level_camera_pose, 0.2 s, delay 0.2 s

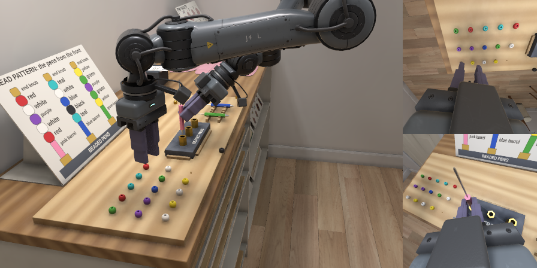R -57 373 928, -74 64 -20, -26 0 97, 12. L -124 352 671, 0 100 0, 49 0 87, 27. Base. Camera 502, -2 42 91, 100 4 0
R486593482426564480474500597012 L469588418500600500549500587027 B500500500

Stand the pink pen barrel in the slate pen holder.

R486596482426564480474500597008
